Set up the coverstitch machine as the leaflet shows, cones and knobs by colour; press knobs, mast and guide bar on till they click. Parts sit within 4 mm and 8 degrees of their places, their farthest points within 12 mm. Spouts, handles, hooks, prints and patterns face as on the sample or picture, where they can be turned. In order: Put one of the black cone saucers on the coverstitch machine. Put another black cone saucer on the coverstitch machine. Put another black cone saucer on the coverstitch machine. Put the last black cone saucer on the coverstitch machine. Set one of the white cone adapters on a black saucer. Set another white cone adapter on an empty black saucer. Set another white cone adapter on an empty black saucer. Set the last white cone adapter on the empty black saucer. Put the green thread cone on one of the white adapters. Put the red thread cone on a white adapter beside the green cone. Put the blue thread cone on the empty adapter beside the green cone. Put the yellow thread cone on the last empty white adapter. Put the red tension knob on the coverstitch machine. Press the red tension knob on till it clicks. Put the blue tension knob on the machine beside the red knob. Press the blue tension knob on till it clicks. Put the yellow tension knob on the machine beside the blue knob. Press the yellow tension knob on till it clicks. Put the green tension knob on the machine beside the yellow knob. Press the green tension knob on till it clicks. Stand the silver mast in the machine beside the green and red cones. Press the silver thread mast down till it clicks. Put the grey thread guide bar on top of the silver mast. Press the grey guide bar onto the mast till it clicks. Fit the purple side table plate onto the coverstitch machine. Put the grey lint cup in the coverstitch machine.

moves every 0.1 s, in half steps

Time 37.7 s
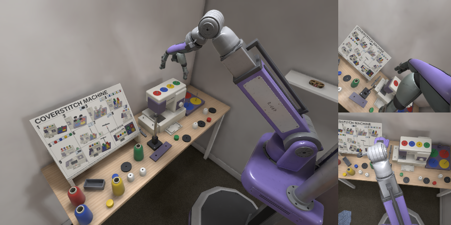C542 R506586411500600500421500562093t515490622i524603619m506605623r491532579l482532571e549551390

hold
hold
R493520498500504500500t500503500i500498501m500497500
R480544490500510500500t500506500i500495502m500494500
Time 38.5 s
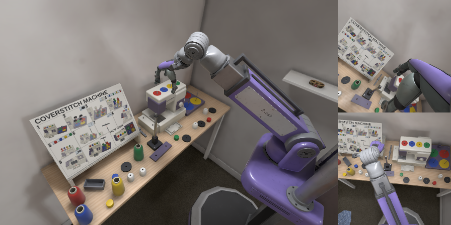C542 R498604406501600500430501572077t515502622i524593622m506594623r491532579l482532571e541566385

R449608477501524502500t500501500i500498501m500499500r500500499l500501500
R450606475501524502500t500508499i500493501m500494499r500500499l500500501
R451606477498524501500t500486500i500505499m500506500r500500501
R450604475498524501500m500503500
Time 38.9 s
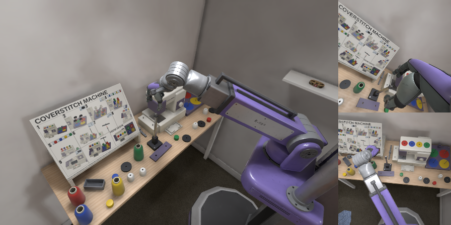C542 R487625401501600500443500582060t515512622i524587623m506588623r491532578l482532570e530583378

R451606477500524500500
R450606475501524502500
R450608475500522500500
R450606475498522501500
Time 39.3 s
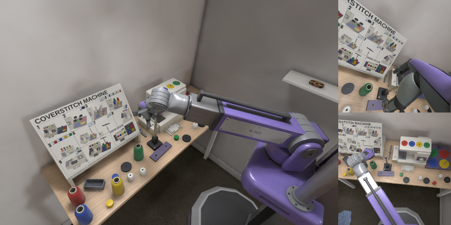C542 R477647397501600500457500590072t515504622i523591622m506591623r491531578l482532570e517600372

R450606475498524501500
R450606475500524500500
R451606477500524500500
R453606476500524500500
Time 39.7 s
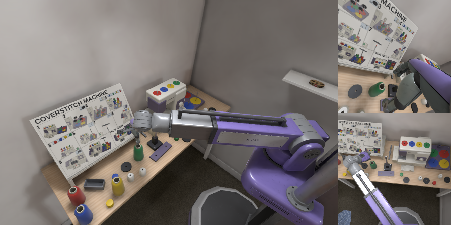C542 R467668392501600500472500596072t515504622i523591622m506591623r491531578l482532570e503618366

R451606477498524501500
R452606474498522501500
R454606477500522500500
R460608481500522500500
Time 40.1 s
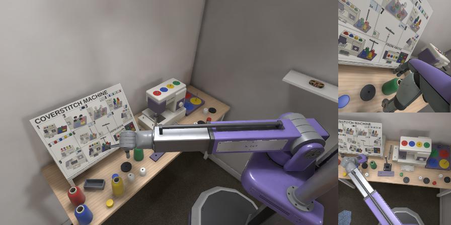C542 R458690387501600499488501599072t515504622i523591622m506591623r491531578l482532570e490636361

R473612488500522500500
R488612494500520503500
R499594498500516503500
R503570500
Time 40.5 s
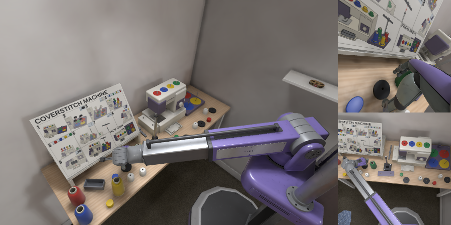C542 R454711385500600500502500600072t515504622i523591622m506591623r491531578l482532570e482655358

R504538502
hold
hold
hold
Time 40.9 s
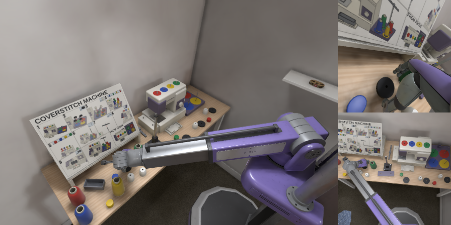C542 R454716385500600499503501600072t515504622i523591622m506591623r491531578l482532570e482659359

hold
hold
R503496500
hold
R503496500
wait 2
R500514503500502500500
R495530504
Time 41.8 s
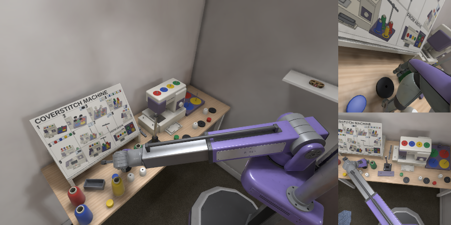C542 R454717385500600499503501600072t515504622i523591622m506591623r491531578l482532570e481660359

R495540504
R498534501t500502500i500493501m500499500
R503524500t500505500i500490501m500495500
R503512500t500508500m500492500
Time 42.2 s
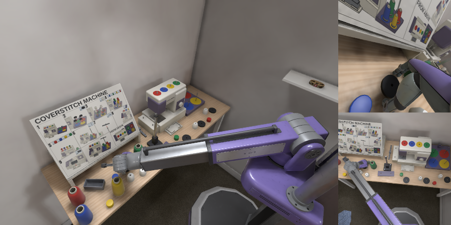C542 R453724385500600499503501600067t515506622i523585623m506590623r491531578l482532570e480666359

Rt500504500m500495500
Rm500495500
Rt500505500i500498500m500493500
Rt499508500m500490500
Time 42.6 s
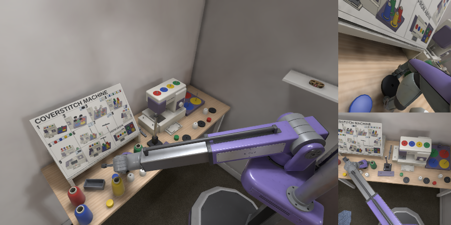C542 R453724386500600500503500600057t515510622i523581623m506583623r491531578l482532570e480666359

Rt500511500i500498500m500495500
Rt500499500i500502500m500495500
Rt500502500i500501500m500498500r500500499
Rt500507499i500497500m500495499r500499496l501500498
Rt501511499i500496500m500494499l502499496
Rt500510499r500499496
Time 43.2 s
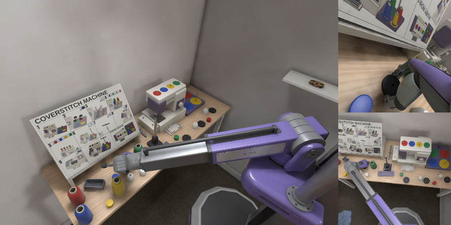C542 R453724386500600500503500600053t515513622i524581623m506580623r491531576l482531567e480666359

R502498499t500510499i500496500m500493499r500499496l502500496
R502494499r500499496l502500496
R501486502r500499496l501499496
R501476502r500499496l501499496
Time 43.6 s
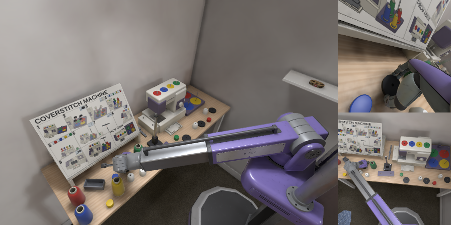C542 R453723385500600499503501600053t515513622i524581623m506580623r492529572l484530562e480666359

R503476500
R503484500i499496500r500499496l500500497
hold
Rr500499496
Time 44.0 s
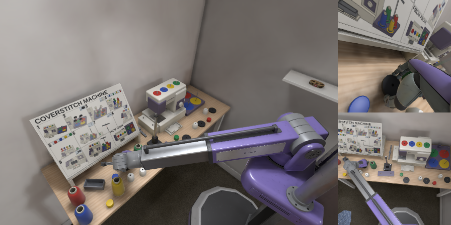C542 R453720385500600499503501600053t515513622i524581623m506580623r492528568l483530558e480663359

Rr500500496l500501499
R501494502
R500474500
R497450502500498500500r500500497l501500500
R493420511500494500500
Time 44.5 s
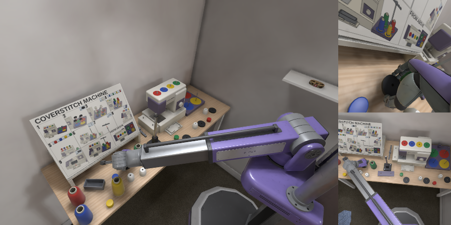C542 R453716386500600499503501600053t515513622i524581623m506580623r492528565l483531557e480659359

R494400525500488500500
R503394546500484500500
R517400563500482500500
R531412578500482500500
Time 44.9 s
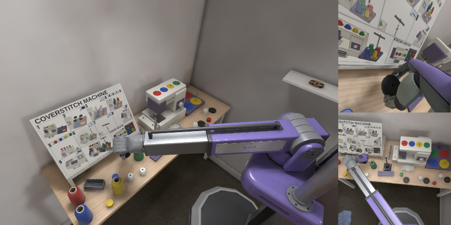C542 R453697393500600499494501600053t515513622i524581623m506580623r492528565l483531556e483643366

R538420584500482500500
R545426589500482500500
R548430590500482500500
R549432591501482502500
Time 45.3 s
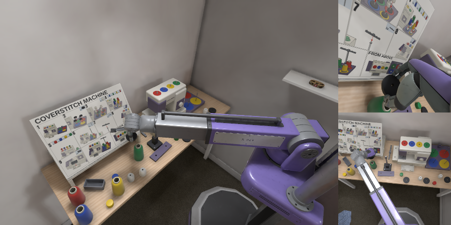C542 R461683410501600499481502598053t515513622i524581623m506580623r492528565l483531556e494630381

R550432593501482502500
R553434593501482502500
R553434590500482500500
R553436590502482499500
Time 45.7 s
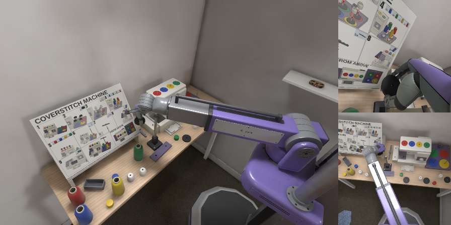C542 R470670428500600499469501595053t515513622i524581623m506580623r492528565l483531556e507619397

R553438590502482499500
R554436592501482502500
R557438592501482502500
R559442591501480502500
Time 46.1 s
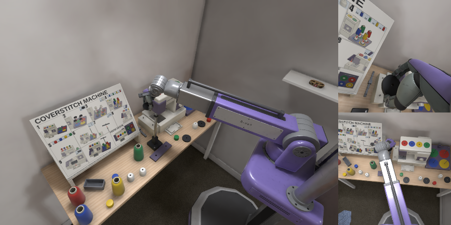C542 R480658446500600499457501590053t515513622i524581623m506580623r492528565l483531556e518609413

R563448593500480500500
R565458596500480500500
R567464598500482500500
R566474601500482500500
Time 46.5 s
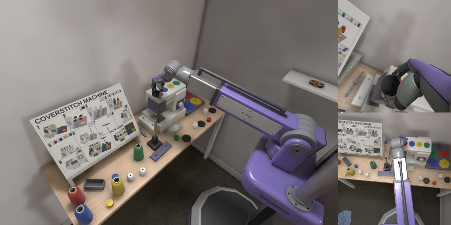C542 R492649464501600499445501584053t515513622i524581623m506580623r492528565l483531556e531602430

R567482602503482500500
R567490602503480500500
R569496601500480500500
R567498602500480500500
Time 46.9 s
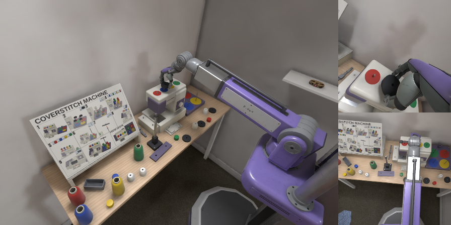C542 R505647485500600499435501576053t515513622i524581623m506580623r492528565l483531556e544600449

R567498602500482500500
R567498602502482499500
R570500602502480499500
R569506601501480502500
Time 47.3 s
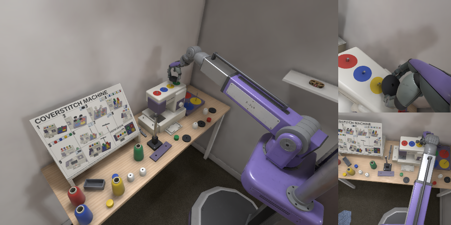C542 R517647505501600499425501566053t515513622i524581623m506580623r492528565l483531556e555600469

R567512602501480502500
R562524599500480500500
R557540592502478499500
R545564579500478500500
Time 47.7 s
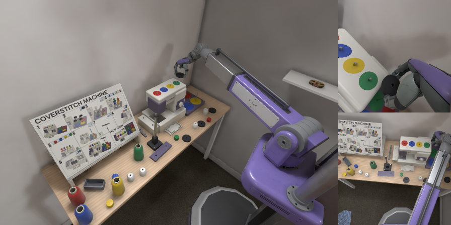C542 R530652524501600499416501555053t515513622i524581623m506580623r492528565l483531556e566604490

R531582565500478500500
R517600548500478500500
R507610535500480500500
R501614527500482500500
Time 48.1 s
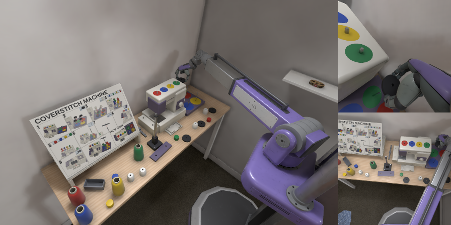C542 R533671535501600499409501542053t515513622i524581623m506580623r492528565l483531556e570620504

R499610521502484499500
R500592513503490500500
R499570506501494502500
R501536502
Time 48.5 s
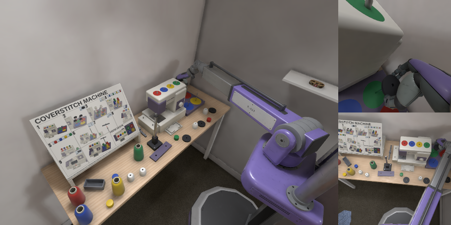C542 R533690538501600500406501535053t515513622i524581623m506580623r492528565l483531556e570636509

hold
hold
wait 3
R500498497
hold
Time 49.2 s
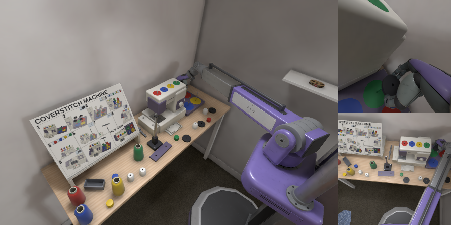C542 R533691538500600500406501534053t515513622i524581623m506580623r492528565l483531556e570638510

hold
hold
R500508497
R501518494
R501526494
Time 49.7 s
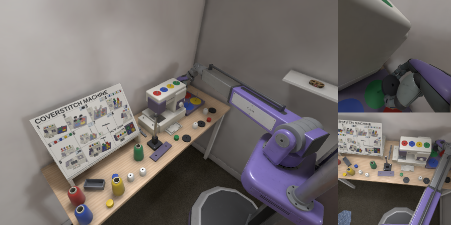C542 R533694538500600500406501534053t515513622i524581623m506580623r492528565l483531556e570640509

R500530497
R502544499
R502560499
R502574499
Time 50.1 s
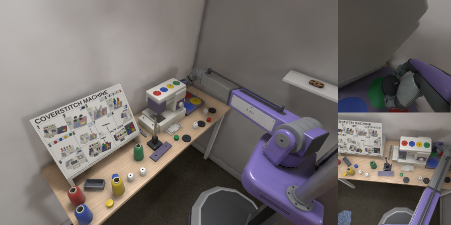C542 R533704538500600499406501534053t515513622i524581623m506580623r492528565l483531556e570647509

R502576499502500499500
R502564499t501510499r500501498
R500544497t501508499i500497500m500495499
R502522499t500503500i500499500m500498500r500500499l500500501
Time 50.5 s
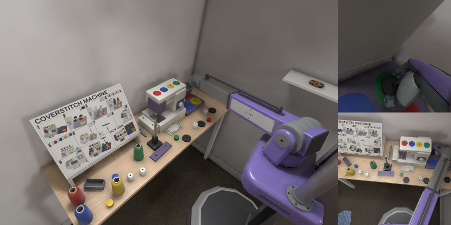C542 R533716538501600500406501534053t515513622i524581623m506580623r492529564l483531556e570658509

R502510499t499500500i500501500m500501500r500499500l499500500
R502502499t500499500l501500500
Ri500501500m500501500l501500500
Rt500499500i500501500m500501500
Rt500497500i500503500m500504500
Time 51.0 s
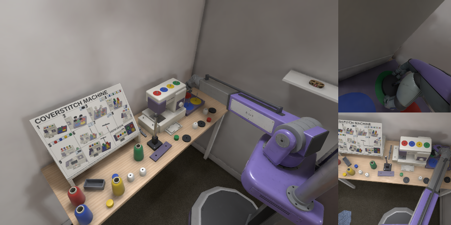C542 R533716538501600500406501534055t515511622i524582623m506581623r492528565l483531556e570660509

Rt500492500i500507500m500510500r500500503l500500503
Rt500492499m500511499r499502507l499500508
Rt500493499m500510499r499502507l499500507
R500496500t500498500r499501505l499501509
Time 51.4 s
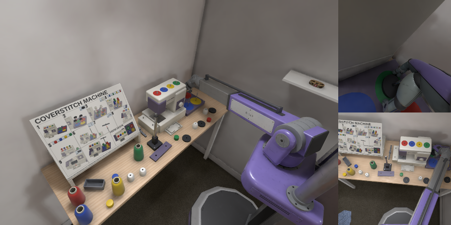C542 R533717538501600500406501534072t515503622i524589623m506592622r492529571l482530562e570660509

R500476500m500501500r500502507l500502508
R502450499i500502500m500499501r500502505
R502426496m500498501r500501503l500501502
R505412493500498500500l500501502
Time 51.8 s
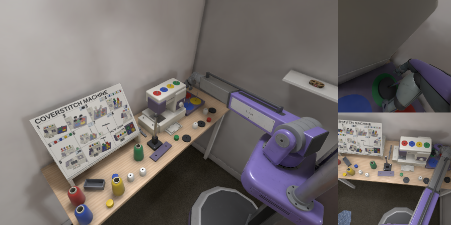C542 R533709538501600500406501534074t515503622i524590623m506593623r492531578l482532569e570653509

R514412476500488500500
R531420458500478500500
R554438440498470501500
R576458428498466501500
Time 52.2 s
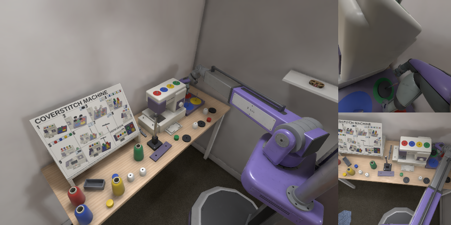C542 R538694531501600500403501523074t515503622i524591623m506592623r492531578l482532570e575640505

R588480421498464501500
R589500420498464501500
R587514416498464501500
R580522411498464501500
